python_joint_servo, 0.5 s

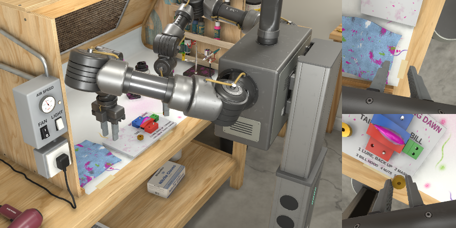R joints 102 8 -117 109 -62 3 -29, 456 -77 81, 0 0 -100, 62 -79 0, 25. L joints 110 32 -117 112 -69 10 71, 493 240 145, 0 0 -100, -99 10 0, 35. Torso joints 721. Base. Camera -316 1232 1025, 42 -73 -53, -87 -49 -1
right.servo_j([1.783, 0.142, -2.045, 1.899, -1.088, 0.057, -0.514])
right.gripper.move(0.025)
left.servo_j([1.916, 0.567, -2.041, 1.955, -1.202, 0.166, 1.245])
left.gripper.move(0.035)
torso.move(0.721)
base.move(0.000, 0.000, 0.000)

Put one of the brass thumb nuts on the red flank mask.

right.servo_j([1.827, 0.066, -2.125, 1.825, -0.992, 0.117, -1.450])
right.gripper.move(0.015)
left.servo_j([1.915, 0.568, -2.041, 1.956, -1.202, 0.164, 1.245])
